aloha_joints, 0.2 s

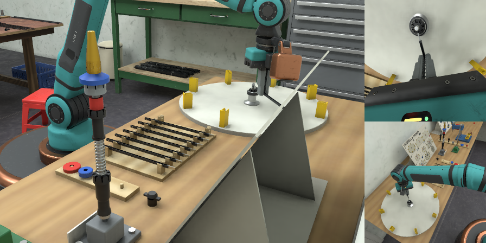R joints -20 16 93 0 71 48, 758 257 65, 0 0 -100, 47 88 0, 4. Camera 1351 -613 403, -67 63 -39, 68 73 2
[-0.353, 0.281, 1.625, -0.002, 1.236, 0.845, 0.04]

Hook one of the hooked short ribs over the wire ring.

[-0.353, 0.285, 1.641, -0.002, 1.214, 0.846, 0.04]
